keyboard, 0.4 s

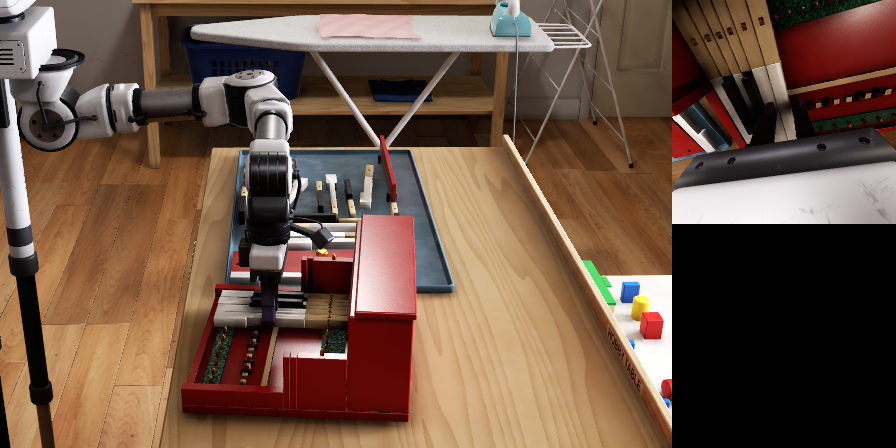R -91 789 1457, 0 100 1, -5 1 -100, 23. Base. Camera 843, 1 40 91, 100 -1 0

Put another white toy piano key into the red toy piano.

> r14 w2
